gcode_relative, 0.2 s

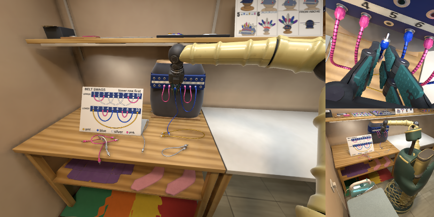R 789 -195 1061, 44 -11 -89, -24 -97 0, 12. Head -9 28. Camera 140 -15 1290, 87 -14 -47, -16 -99 0

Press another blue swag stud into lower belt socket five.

G91 G1 X4.5 Y0.8 Z0.7 A0.0 B0.0 C0.0 S9.4
